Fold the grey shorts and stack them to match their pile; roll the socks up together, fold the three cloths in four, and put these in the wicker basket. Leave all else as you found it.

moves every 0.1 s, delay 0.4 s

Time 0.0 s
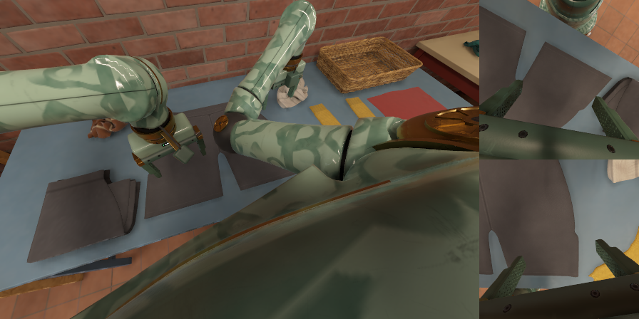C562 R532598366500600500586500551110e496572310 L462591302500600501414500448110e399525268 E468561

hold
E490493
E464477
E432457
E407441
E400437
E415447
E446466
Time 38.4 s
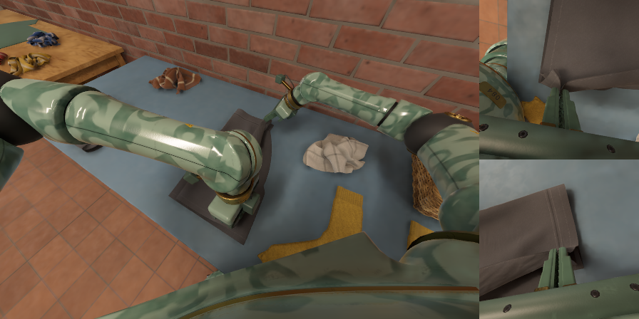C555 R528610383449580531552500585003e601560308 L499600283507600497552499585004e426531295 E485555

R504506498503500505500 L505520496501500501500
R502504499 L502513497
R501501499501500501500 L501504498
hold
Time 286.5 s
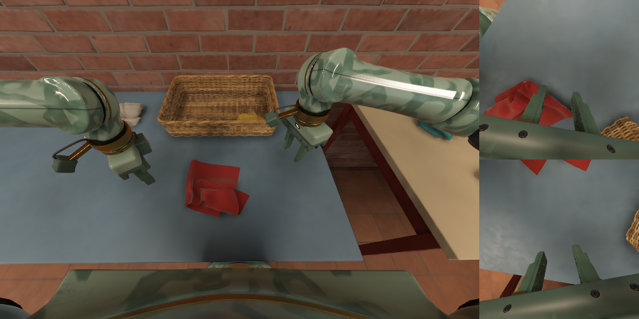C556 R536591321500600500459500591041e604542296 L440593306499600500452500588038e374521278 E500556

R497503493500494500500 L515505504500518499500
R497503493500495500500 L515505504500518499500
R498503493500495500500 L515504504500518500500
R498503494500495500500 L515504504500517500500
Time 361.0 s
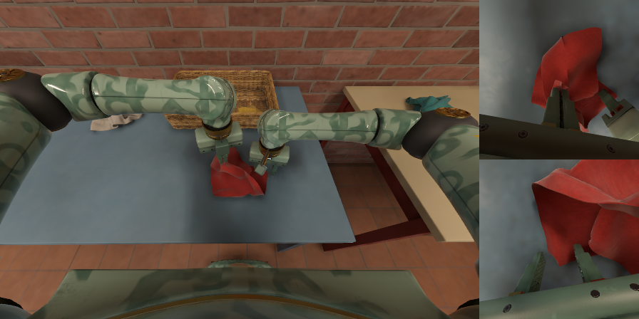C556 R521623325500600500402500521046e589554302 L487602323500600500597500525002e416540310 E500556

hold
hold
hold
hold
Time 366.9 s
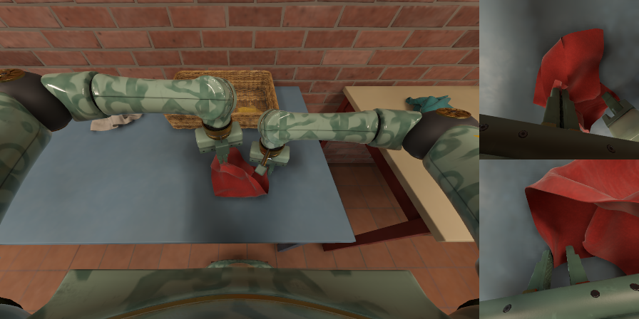C556 R522623324499600500402499521023e589554302 L487602323500600500597500525002e416540310 E500556

hold
R501501499500500500504
R501501499500500499497
hold
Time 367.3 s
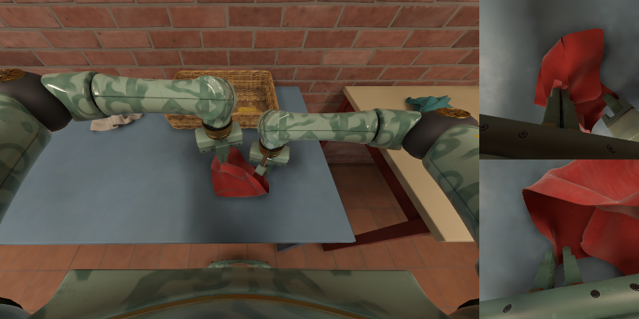C556 R521623325500600500402500521011e589554302 L487602323500600500597500525002e416540310 E500556

R500501500
R500501500499500500500
hold
hold
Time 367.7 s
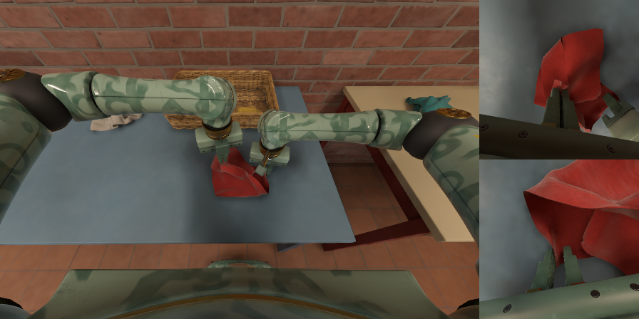C556 R521623324500600501402500521008e589554302 L487602323500600500597500525002e416540310 E500556

hold
hold
hold
hold
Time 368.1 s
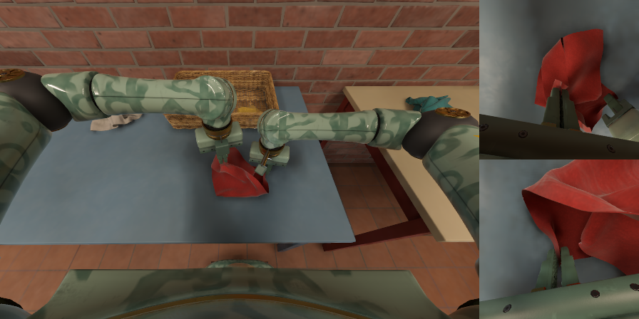C556 R522623325500600500402500521008e589554302 L487602323500600500597500525002e416540310 E500556

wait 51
R501492500500505500500 L498496501500496500500
R502482500500509500500 L496492502500491500500
R502476500500510500493 L495490502500490500500
R503475500500510500500 L495489501500490500500
R503475501500511500500 L494488502500490500500
R503475501500511500500 L494487503500490500500
R503475502500510499500 L493486503500491500500
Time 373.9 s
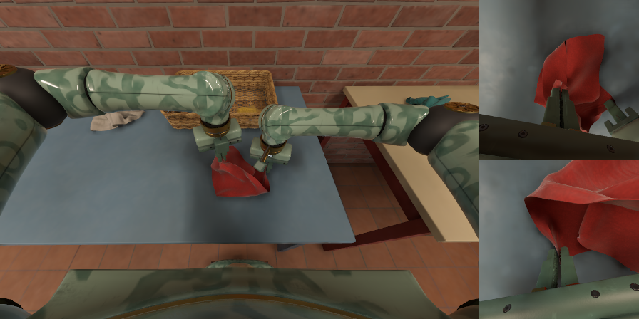C556 R522618324500600500404500529007e590551303 L485600323500600500594500533002e415538309 E500556

R504474502500510499500 L492486503500490500500
R504474502500513500500 L492485503500488500500
R504474502500515500500 L491484503500486500500
R505473503500516500500 L489483504500486501500
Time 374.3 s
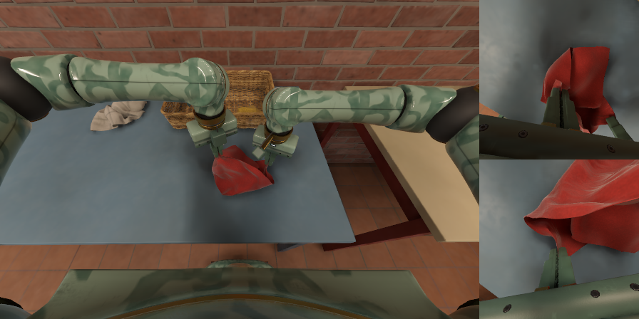C556 R523607325500600500410500544002e592543303 L483595324500600500588500547002e413534309 E500556

R505473504500516499500 L487482504500486501500
R506472505500516499500 L486481505500485500500
R506472505499516500500 L485480505500485500500
R506472505500516500500 L485479506500486500500
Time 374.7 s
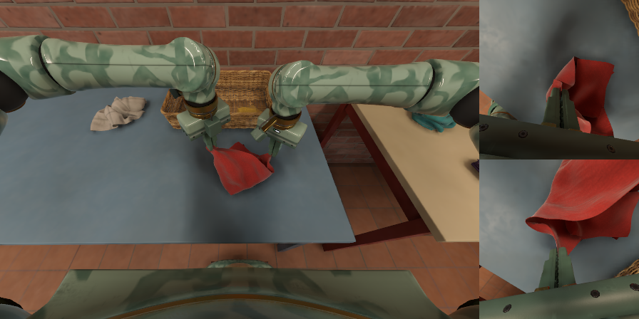C556 R525596326500600500421500561002e593534303 L479588326500600500578500562002e409528307 E500556

R506472506500516500500 L486479506500486500500
R506471507500516500500 L486478506500485500500
R506472506500516500500 L487478505500485501500
R506472506500516499500 L489477505500486501500
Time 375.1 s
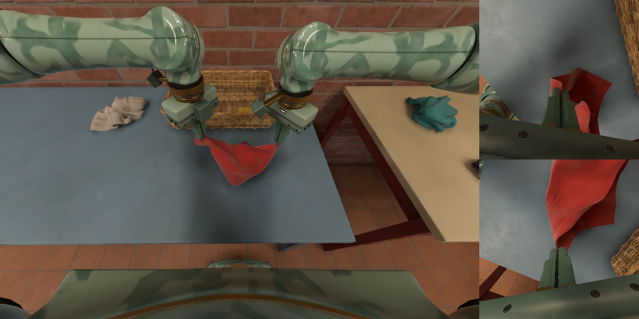C556 R528584328500600500438500578002e594525301 L473580328500600500563500578002e405521304 E500556

R506472506500516499500 L491477506500486500500
R505472506500513500500 L492476506500488500500
R505473506500509500500 L493476506500490500500
R506474506500508500500 L495476506500491501500
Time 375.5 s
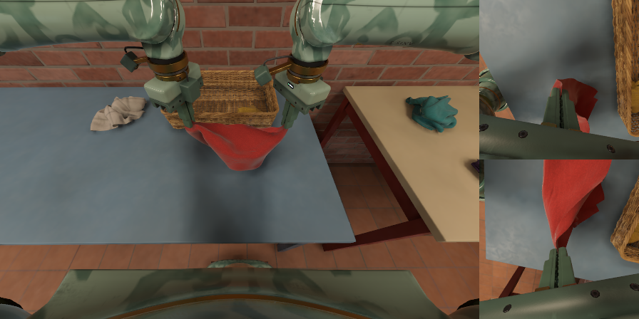C556 R531570331500600500462500592002e595513298 L467570332500600500542500591002e401513300 E500556

R506474506500508500500 L495475506500491501500
R506473506500508499500 L495474506500491500500
R505473507500509499500 L495473507500491500500
R504473507500509500500 L495473507500491500500
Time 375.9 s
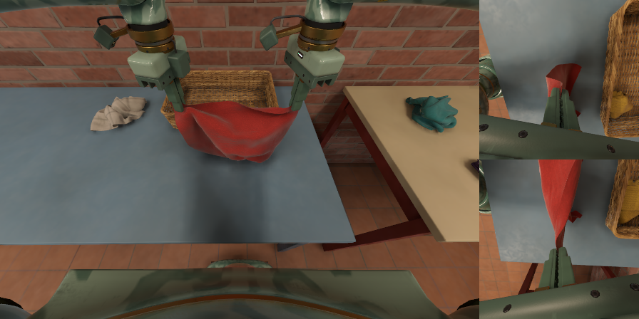C556 R533559334500600500476500597002e595507296 L464560334500600500528500596002e401508298 E500556

R505474507500508500500 L497473507500491500500
R506474507500508500500 L498471507500490500500
R506476507501508499500 L498472506500491501500
R504485504501505499500 L498483504501495501500
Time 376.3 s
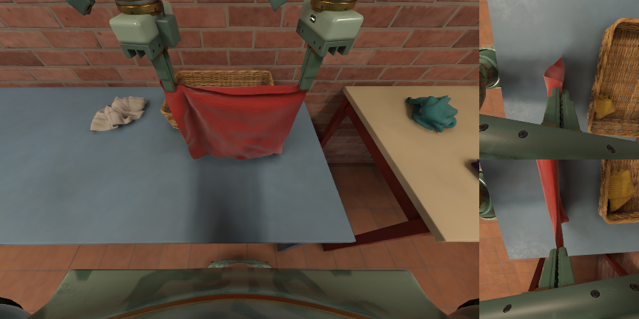C556 R535548337500600500489500599002e593501294 L462549337500600500514500599002e403501296 E500556

L498494501501498501500
hold
R502500500 L498501500
hold
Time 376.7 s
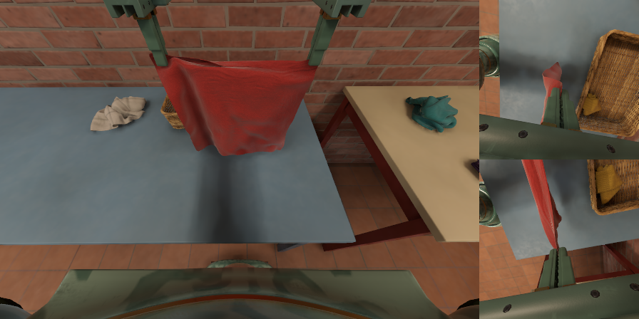C556 R537537340499600500500500600002e590495292 L461538340501600500501500600002e406495294 E500556

hold
hold
hold
hold
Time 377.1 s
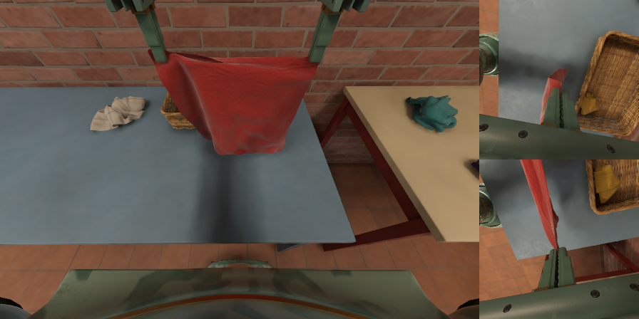C556 R537537340499600500501500600002e590494291 L461537340501600500500500600002e407494293 E500556

hold
hold
hold
hold
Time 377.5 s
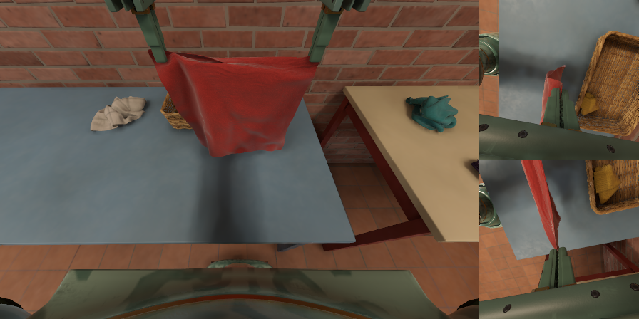C556 R537537340499600500501500600002e590494291 L461537340501600500500500600002e407494293 E500556

hold
hold
hold
hold
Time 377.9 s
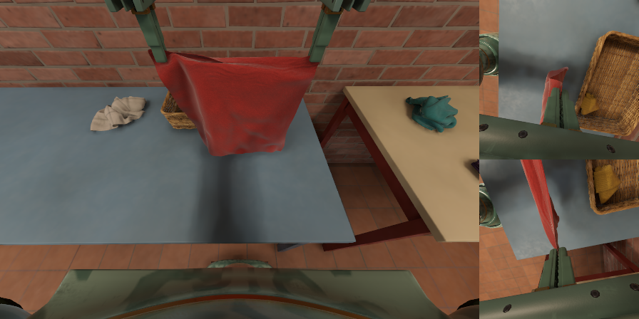C556 R537537340499600500501500600002e590494291 L461537340501600500500500600002e407494293 E500556

hold
hold
hold
hold
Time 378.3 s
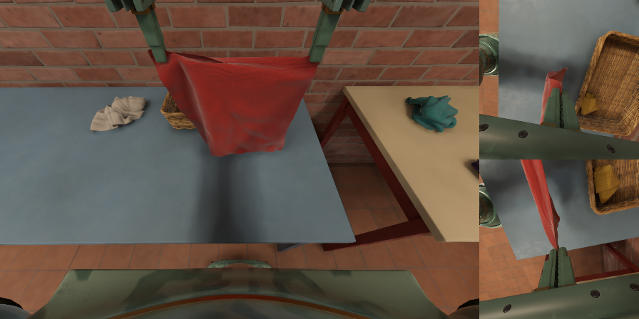C556 R537537340499600500501500600002e590494291 L461537340501600500500500600002e407494293 E500556

hold
hold
hold
hold
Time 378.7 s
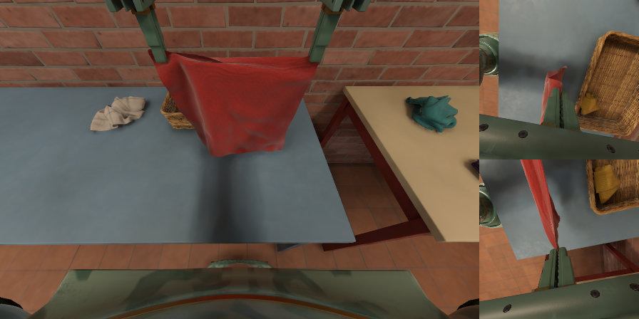C556 R537537340499600500501500600002e590494291 L461537340501600500500500600002e407494293 E500556

hold
hold
hold
hold
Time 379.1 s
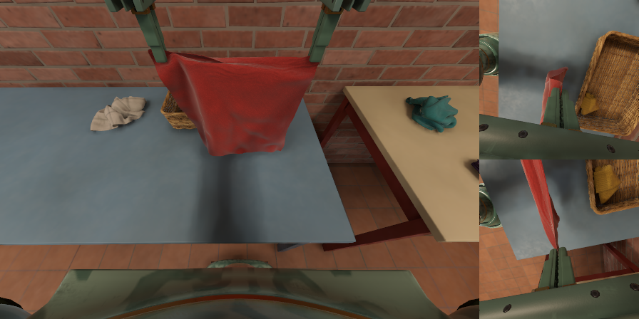C556 R537537340499600500501500600002e590494291 L461537340501600500500500600002e407494293 E500556

hold
R500501500 L500501499
R498501500 L502501499
L502500500
R500500499
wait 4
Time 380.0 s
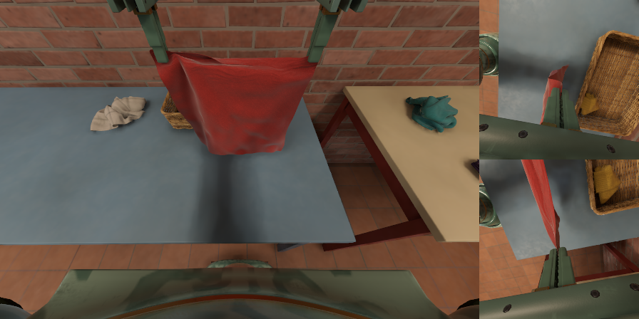C556 R536537340500600500501500600002e589494292 L462537340500600500500500600002e408494294 E500556

L500500499
hold
hold
hold
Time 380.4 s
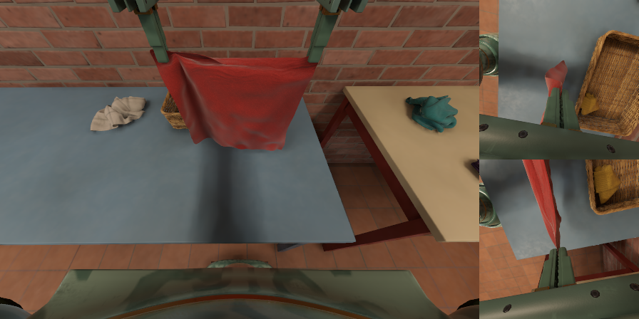C556 R536537340500600500500500600002e589494292 L462537340500600500500500600002e408494294 E500556

hold
hold
hold
hold
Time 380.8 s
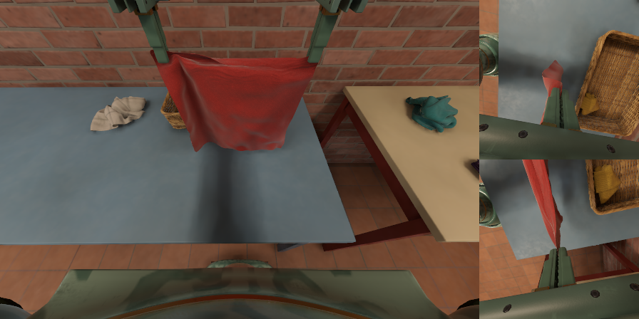C556 R536537340500600500500500600002e589494292 L462537340500600500501500600002e408494294 E500556

hold
hold
hold
hold
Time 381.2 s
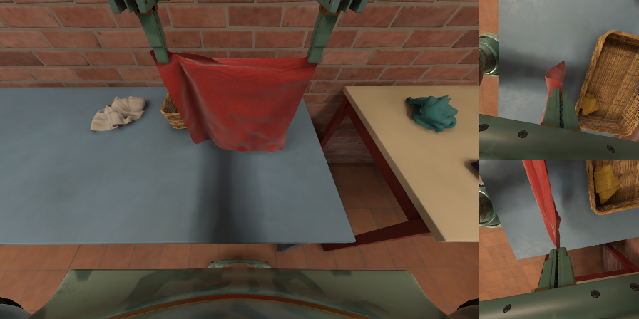C556 R536537340500600500500500600002e589494292 L462537340500600500501500600002e408494294 E500556

hold
hold
hold
hold
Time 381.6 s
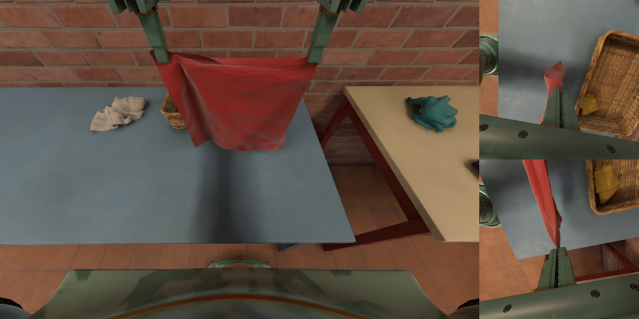C556 R536537340500600500500500600002e589494292 L462537340500600500501500600002e408494294 E500556

hold
hold
hold
hold
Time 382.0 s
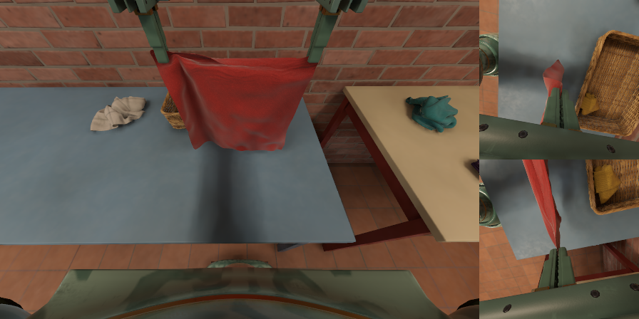C556 R536537340500600500500500600002e589494292 L462537340500600500501500600002e408494294 E500556

hold
hold
hold
hold
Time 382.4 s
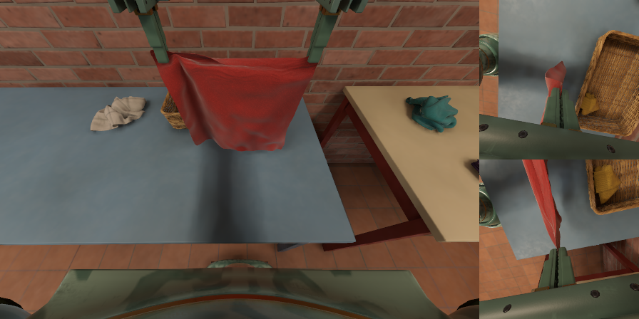C556 R536537340500600500500500600002e589494292 L462537340500600500501500600002e408494294 E500556

hold
hold
hold
hold
